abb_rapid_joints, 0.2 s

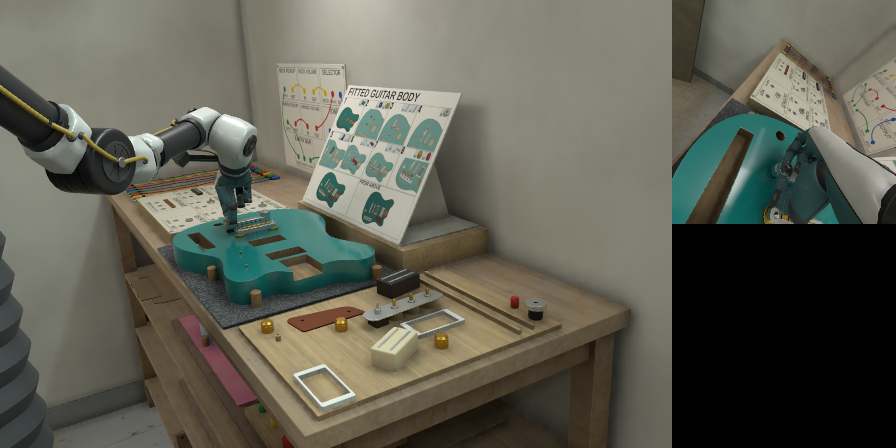R joints 43 -2 53 23 -67 -43, 638 -143 907, 1 0 -100, 76 65 1, 7, tips 18 32 107, 18 63 108, 7 45 69, -10 42 62, -22 41 56. Torso joints 457. Base. Camera -400 -835 1272, 88 38 -30, 38 -92 -7
MoveAbsJ [42.7,-1.9,53.4,22.9,-67.4,-43.1], vmax, fine, tool0;
g_MoveTo 7.4;
Set_thumb [17.6,31.8,106.7];
Set_index [18.3,63.0,107.8];
Set_middle [6.5,45.3,69.2];
Set_ring [-9.6,41.8,62.2];
Set_little [-21.8,40.6,55.8];
Set_torso [456.7];
Set_base [0.0,0.0,0.0];

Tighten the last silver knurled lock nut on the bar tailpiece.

MoveAbsJ [42.7,-2.0,53.5,22.7,-67.4,-43.0], vmax, fine, tool0;
g_MoveTo 10.4;
Set_thumb [20.0,29.1,105.8];
Set_index [17.4,66.0,107.8];
Set_middle [6.5,45.3,69.3];
Set_ring [-9.6,41.8,61.8];
Set_little [-21.7,40.6,55.9];
Set_base [0.0,0.1,0.0];
